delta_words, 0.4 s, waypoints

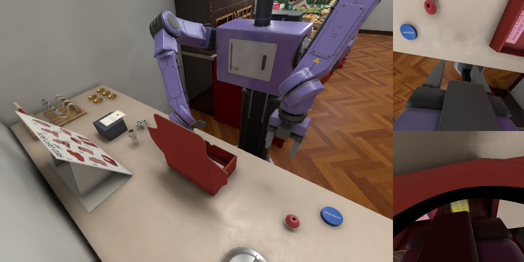R -83 588 493, 0 100 1, -77 -1 63, 43. L 228 440 385, 0 100 0, -78 0 63, 64. Base. Camera 1393, -6 67 74, 100 9 0

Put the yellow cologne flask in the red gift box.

R left 1 down 7 tipaway 0 close 5 L right 0 cw 1 B500500500
